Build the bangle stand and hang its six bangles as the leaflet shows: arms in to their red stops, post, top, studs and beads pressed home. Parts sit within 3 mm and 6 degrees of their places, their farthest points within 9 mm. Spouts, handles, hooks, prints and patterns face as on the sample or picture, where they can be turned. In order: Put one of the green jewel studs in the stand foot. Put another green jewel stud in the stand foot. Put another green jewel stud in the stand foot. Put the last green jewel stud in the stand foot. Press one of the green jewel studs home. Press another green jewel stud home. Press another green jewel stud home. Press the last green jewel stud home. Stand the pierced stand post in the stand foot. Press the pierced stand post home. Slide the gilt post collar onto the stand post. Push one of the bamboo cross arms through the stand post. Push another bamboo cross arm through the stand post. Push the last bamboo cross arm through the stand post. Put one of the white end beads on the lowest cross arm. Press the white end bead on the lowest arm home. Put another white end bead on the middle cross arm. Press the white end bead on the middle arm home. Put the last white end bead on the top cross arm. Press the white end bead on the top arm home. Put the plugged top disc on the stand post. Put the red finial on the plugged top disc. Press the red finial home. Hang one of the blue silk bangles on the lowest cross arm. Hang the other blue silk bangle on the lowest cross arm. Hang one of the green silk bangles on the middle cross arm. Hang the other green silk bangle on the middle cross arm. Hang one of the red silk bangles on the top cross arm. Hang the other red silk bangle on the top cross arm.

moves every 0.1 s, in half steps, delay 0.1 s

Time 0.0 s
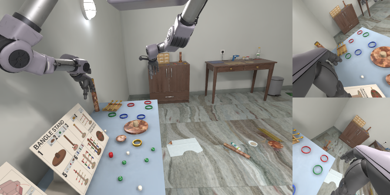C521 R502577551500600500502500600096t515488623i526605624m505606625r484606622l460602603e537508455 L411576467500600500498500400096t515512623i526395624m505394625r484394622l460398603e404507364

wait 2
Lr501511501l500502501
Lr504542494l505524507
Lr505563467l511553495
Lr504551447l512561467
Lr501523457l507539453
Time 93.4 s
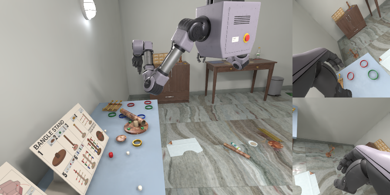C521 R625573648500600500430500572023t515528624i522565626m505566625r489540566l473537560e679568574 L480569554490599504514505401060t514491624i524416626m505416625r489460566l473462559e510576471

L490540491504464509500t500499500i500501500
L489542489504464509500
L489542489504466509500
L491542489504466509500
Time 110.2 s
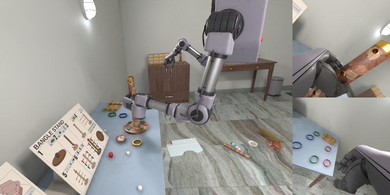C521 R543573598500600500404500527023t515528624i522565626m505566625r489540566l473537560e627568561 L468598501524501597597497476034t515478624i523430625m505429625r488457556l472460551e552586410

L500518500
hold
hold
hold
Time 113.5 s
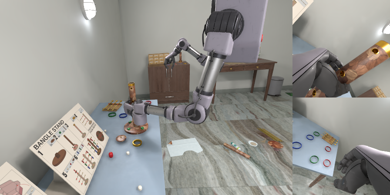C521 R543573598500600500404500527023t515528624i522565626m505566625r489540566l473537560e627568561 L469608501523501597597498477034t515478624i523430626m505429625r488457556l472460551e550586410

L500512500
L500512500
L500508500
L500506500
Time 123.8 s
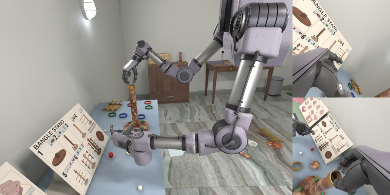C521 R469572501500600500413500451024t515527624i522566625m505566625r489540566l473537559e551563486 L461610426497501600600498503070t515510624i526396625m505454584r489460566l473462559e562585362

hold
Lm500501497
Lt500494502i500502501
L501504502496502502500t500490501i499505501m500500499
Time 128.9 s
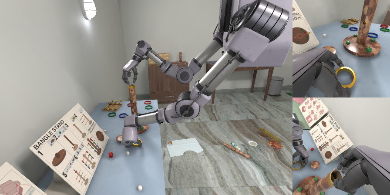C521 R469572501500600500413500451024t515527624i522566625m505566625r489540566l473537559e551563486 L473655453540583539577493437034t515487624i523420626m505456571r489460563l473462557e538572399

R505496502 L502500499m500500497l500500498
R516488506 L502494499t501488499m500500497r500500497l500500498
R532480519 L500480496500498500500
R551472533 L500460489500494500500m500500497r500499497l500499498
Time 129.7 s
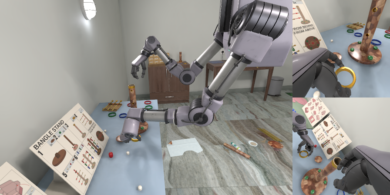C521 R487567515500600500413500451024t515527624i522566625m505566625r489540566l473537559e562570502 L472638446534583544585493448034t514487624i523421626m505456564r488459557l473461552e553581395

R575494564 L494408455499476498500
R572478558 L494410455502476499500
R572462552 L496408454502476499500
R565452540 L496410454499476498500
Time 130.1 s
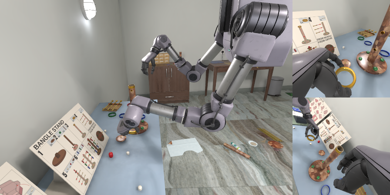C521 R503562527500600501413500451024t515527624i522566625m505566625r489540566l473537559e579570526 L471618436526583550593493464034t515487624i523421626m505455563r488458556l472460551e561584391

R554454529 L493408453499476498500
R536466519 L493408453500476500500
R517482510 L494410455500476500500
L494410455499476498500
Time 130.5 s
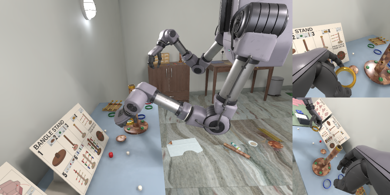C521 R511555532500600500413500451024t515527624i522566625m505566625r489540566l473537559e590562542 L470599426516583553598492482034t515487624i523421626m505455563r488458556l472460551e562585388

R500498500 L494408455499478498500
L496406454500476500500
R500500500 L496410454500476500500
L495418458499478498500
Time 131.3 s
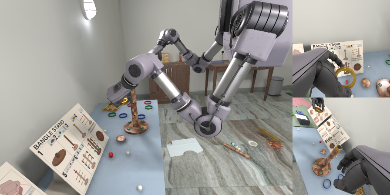C521 R511555532500600500413500451024t515527624i522566625m505566625r489540566l473537559e590562542 L468568411501583555599492510034t515487624i523421626m505455563r488458556l472460551e551582382

hold
hold
hold
B501497500
B503490500
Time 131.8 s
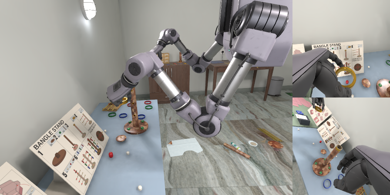C521 R511555532500600500413500451024t515527624i522566625m505566625r489540566l473537559e590562543 L468568411502583555599491510034t515487624i523421626m505455563r488458556l472460551e550582382

B505480500
B508470500
B511460500
B513452499
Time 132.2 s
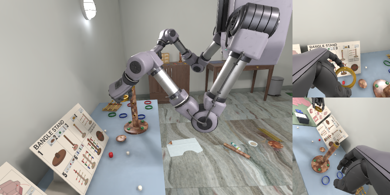C521 R511555545500600500413500451024t515527624i522566625m505566625r489540566l473537559e590562555 L468568423502583555599491510034t515487624i523421626m505455563r488458556l472460551e550582394

B514445499
B516439500
B517436500
B518435500
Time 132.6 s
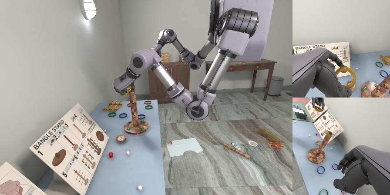C521 R512555571500600500413500451024t515527624i522566625m505566625r489540566l473537559e591562581 L468568450502583556599491510034t515487624i523421626m505455563r488458556l472460551e551582420

B517436500
B517436500
B516441499
B514446499
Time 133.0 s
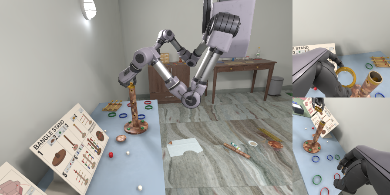C521 R513555600500600500413500451024t515527624i522566625m505566625r489540566l473537559e592562610 L469568479502583556599491510034t515487624i523421626m505455563r488458556l472460551e551582449

B512453500
B511461500
B509469500
B506479500
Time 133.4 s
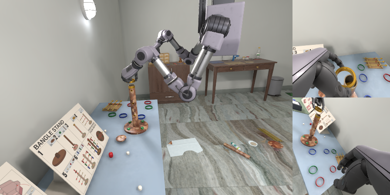C521 R513555618500600500413500451024t515527624i522566625m505566625r489540566l473537559e592562628 L469568497502583556599491510034t515487624i523421626m505455563r488458556l472460551e551582467

B502491500
hold
hold
hold
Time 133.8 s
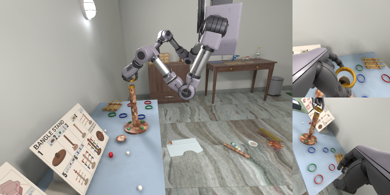C521 R513555620500600500413500451024t515527624i522566625m505566625r489540566l473537559e592562630 L469568499502583555599491510034t515487624i523421626m505455563r488458556l472460551e552582469

hold
hold
hold
L500504500
L500508500
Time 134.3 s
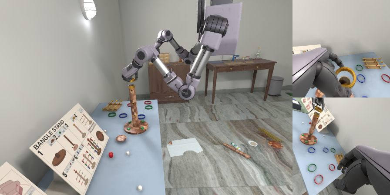C521 R513555620500600500413500451024t515527624i522566625m505566625r489540566l473537559e592562630 L469568499502583556599491510034t515487624i523421626m505455563r488458556l472460551e552582469

L500514500
L500520500499500498500
L500526500
L498530501
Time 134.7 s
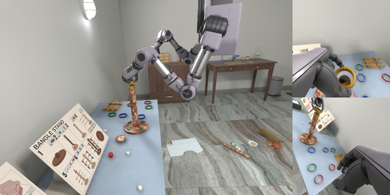C521 R513555620500600500413500451024t515527624i522566625m505566625r489540566l473537559e592562630 L469571499503583555599491510034t515487624i523421626m505455563r488458556l472460551e554583469

L498530501
L500532500
L500542500
L500554500
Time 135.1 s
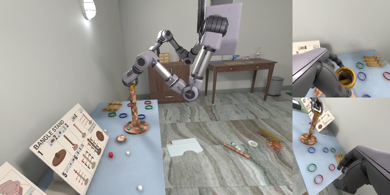C521 R513555620500600500413500451024t515527624i522566625m505566625r489540566l473537559e592562630 L469578499503583555599491509034t515487624i523421626m505455563r488458556l472460551e558585468

L500570500
L502584499
L502588499
L500588500
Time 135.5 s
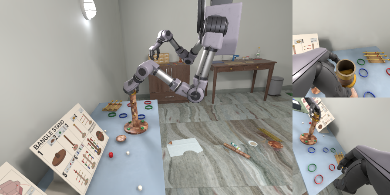C521 R513555620500600500413500451024t515527624i522566625m505566625r489540566l473537559e592562630 L469594499503583555599490509034t515487624i523421626m505455563r488458556l472460551e567587466

L500586500
L500590500
L502592499
L500588500
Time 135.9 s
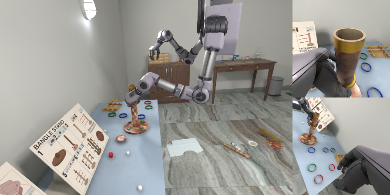C521 R513555620500600500413500451024t515527624i522566625m505566625r489540566l473537559e592562630 L469613499503583555599490509034t515487624i523421626m505455563r488458556l472460551e572587465

L500586500
L500590500
L500588500
L500586500
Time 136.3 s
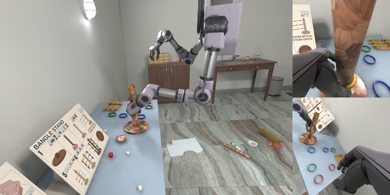C521 R513555620500600500413500451024t515527624i522566625m505566625r489540566l473537559e592562630 L469633499503583555599490509034t515487624i523421626m505455563r488458556l472460551e573588465

L500576500
L500562500
L500542500
L499526498
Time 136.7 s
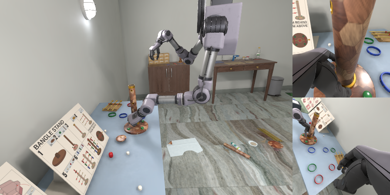C521 R513555620500600500413500451024t515527624i522566625m505566625r489540566l473537559e592562630 L469648499503583555599490509034t515487624i523421626m505455563r488458556l472460551e570587466

L499514498
L500508500
hold
hold
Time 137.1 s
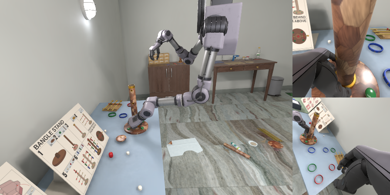C521 R513555620500600500413500451024t515527624i522566625m505566625r489540566l473537559e592562630 L469651499503583555599491510034t515487624i523421626m505455563r488458556l472460551e570587466

hold
Lt500494500i499506500
Lt500501500i500501500
Li500499500
hold
Lt501500500i500499500
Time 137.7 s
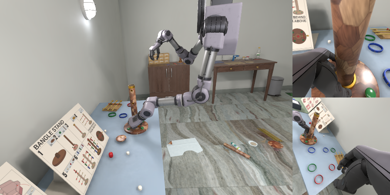C521 R513555620500600500413500451024t515527624i522566625m505566625r489540566l473537559e592562630 L469651499503583555599491510037t515489625i523420626m505455563r488458556l472460551e570587466

Lt500501500i500498500
Lt500505500i500494500m500500501
Lt500505500i501493500m500501505r500501504l500501504
Lt500503500i501493500m500500506r500502506
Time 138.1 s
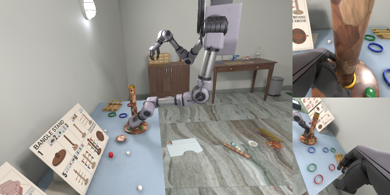C521 R513555620500600500413500451024t515527624i522566625m505566625r489540566l473537559e592562630 L469651499503583555599491510041t515492625i524417626m505455563r488458557l472460551e570587466

Li500495500m500500506r500502507l500501505
L501498497t500502500i500494500m500500506r500501505l500501505
L500492494m500501505r500500504
L499484487i500499500
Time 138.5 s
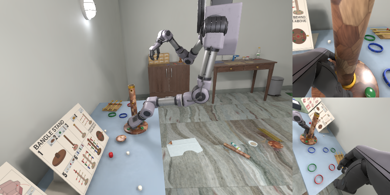C521 R513555620500600500413500451024t515527624i522566625m505566625r489540566l473537559e592562630 L469651499503583555599491510047t515495625i524410626m505456572r489460564l473462558e570587465

L499472483i500503500m500500502l500500501
L500468478
L499466477
L498470479
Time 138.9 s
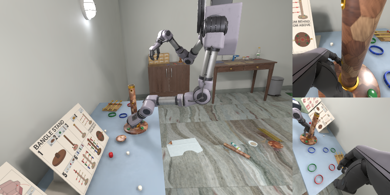C521 R513555620500600500413500451024t515527624i522566625m505566625r489540566l473537559e592562630 L469645495502583555599491510047t515496625i524411626m505456574r489460566l473462559e572587461

L498478486
L499488492
L501496497
hold
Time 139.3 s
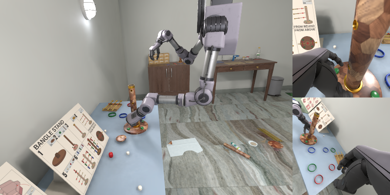C521 R513555620500600500413500451024t515527624i522566625m505566625r489540566l473537559e592562630 L468641492503583555599491510047t515496625i524411626m505456574r489460566l473462559e572587459

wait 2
Li500499500m500500501
Lt500504500i500495500m500499511
Lt500510500i501490500m500487534
Lt500514499i501488500m500456547
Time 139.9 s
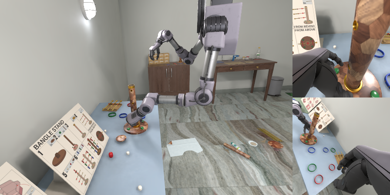C521 R513555620500600500413500451024t515527624i522566625m505566625r489540566l473537559e592562630 L468641492503583555599491510051t515498625i525408626m505456581r489460566l473462559e572587459

Lt500512498i501489498m500442537
Li501493499m500453517
Lm500474502
hold
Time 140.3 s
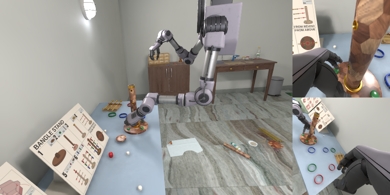C521 R513555620500600500413500451024t515527624i522566625m505566625r489540566l473537559e592562630 L468641492503583555599491510096t515511623i526395624m505400626r489460566l473462559e572587459

hold
R497512503500504500500t500502500i500498500m500498500
R493528509501510502500t500504499m500498499
R487552516500518504500t501513497i499493498m500494498r500500498l500500498
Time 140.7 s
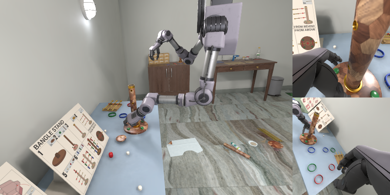C521 R512557621500600500412500453022t515528624i522565626m505565625r489540566l473537559e593563629 L468641492503583555599491510096t514512623i526394624m505394625r489460566l473462559e572587459

R483570522500524504500t500501500i500499500m500499500r500499500l500500501
R479584526500530504500t500507498i500496499m500496499r500500499l500500499
R477592527500532506500t499494502i500503501m500502501r500500501l500500501
R477594527501534508500
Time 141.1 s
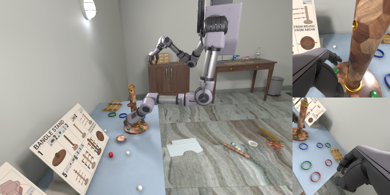C521 R508572626497600500405497470011t515535623i522561625m505561624r489540565l473537559e598571620 L468641492503583555599491510096t514512623i526394624m505394625r489460566l473462559e572587459

R478594529502534506500 L500500500
R477594527502534506500
R475594528500534506500
R475592528501532508500
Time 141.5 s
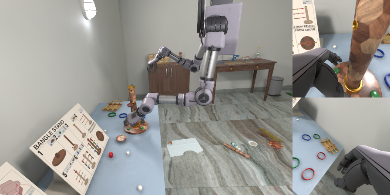C521 R503592632493600501400493495019t515530625i522564625m505563625r489540566l473537559e600579608 L468641492503583555599491510096t514512623i526394624m505394625r489460566l473462559e572587459

R476594530503532507500
R477592527502534506500
R475594528500534506500
R475592528501534508500
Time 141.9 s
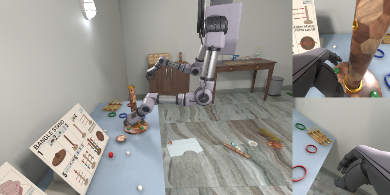C521 R498612638489599504402489519019t515530625i522564625m505563625r489540566l473537559e599582599 L468641492503583555599491510096t514512623i526394624m505394625r489460566l473462559e572587459

R476592530503534507500
R476586525502532506500
R477578523500528506500
R484558518500520506500
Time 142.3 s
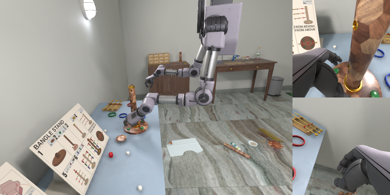C521 R493631644487599507410485541019t515530625i522564625m505563625r489540566l473537559e592583593 L468641492503583555599491510096t514512623i526394624m505394625r489460566l473462559e572587459

R489536511502514504500
R493516505
R496504502
hold
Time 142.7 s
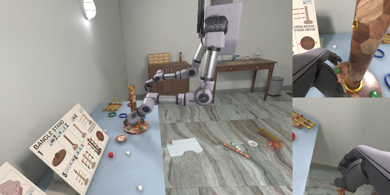C521 R491638646485599508414483548019t515530625i522564625m505563625r489540566l473537559e589582592 L468641492503583555599491510096t514512623i526394624m505394625r489460566l473462559e572587459

hold
hold
hold
R499500498
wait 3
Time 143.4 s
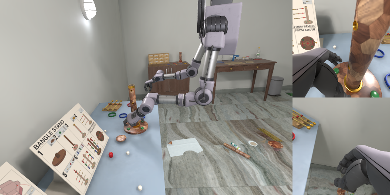C521 R491638646485598508414483548019t515530625i522564625m505563625r489540566l473537559e589582592 L468641492503583555599491510096t514512623i526394624m505394625r489460566l473462559e572587459

hold
B504501504
B515503515
B530505531
B544507544
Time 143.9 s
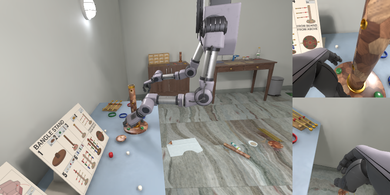C521 R480639641485599508412483544019t515530625i522564625m505563625r489540566l473537559e580582592 L464641487500583555599490514096t515512623i526394624m505394625r489460566l473462559e568587458

B553509553
B555510556
B552510553
R501500497 B543508543
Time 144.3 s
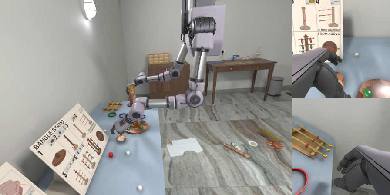C521 R436638620483598505406483530019t515530625i522564625m505563625r489540566l473537559e544582588 L446640466491583555595491530096t515512623i526394624m505394625r489460566l473462559e555587454

B530505530
B515503516
hold
hold
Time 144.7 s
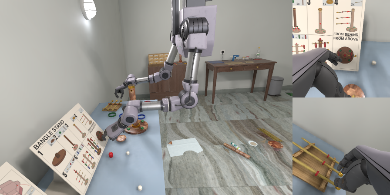C521 R422638611483599504404483524019t515530625i522564625m505563625r489540566l473537559e532582585 L441640457488583554593491535096t515512623i526394624m505394625r489460566l473462559e550587452

hold
hold
hold
hold
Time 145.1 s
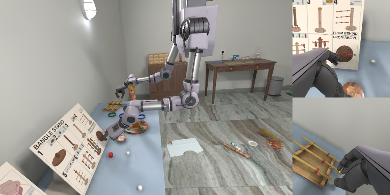C521 R423638611483598504405483524019t515530625i522564625m505563625r489540566l473537559e533582585 L441641457488583554593491535096t515512623i526394624m505394625r489460566l473462559e550587452

hold
hold
hold
hold
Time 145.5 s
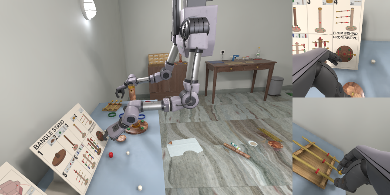C521 R423638611483598504405483524019t515530625i522564625m505563625r489540566l473537559e532582585 L442641457488583554593491535096t515512623i526394624m505394625r489460566l473462559e550587452

hold
R498506501
R496514502500498500500
R494526502500496500500
R493536505
R493536503500498500500
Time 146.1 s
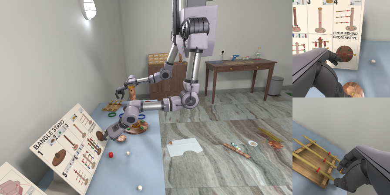C521 R423642612483599504404483523019t515530625i522564625m505563625r489540566l473537559e530581585 L442641457488583554593491535096t515512623i526394624m505394625r489460566l473462559e550587452

R494532502500498500500
R496526502
R496522502
R497514499
